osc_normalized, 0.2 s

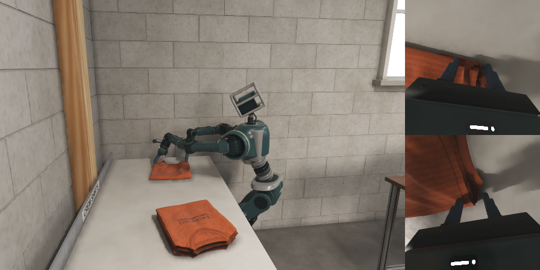R 524 0 837, 10 21 -97, 53 -84 -13, 46. L 702 153 840, 39 36 -84, 56 -83 -10, 57. Base. Camera -560 1793 1527, 45 -86 -23, -88 -47 0

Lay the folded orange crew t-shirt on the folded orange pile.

[-0.011, 0.012, -0.031, 0.000, 0.000, 0.000, 0.16, 0.006, 0.000, -0.033, -0.013, -0.014, 0.000, -0.22, 0.000, 0.000, 0.000]
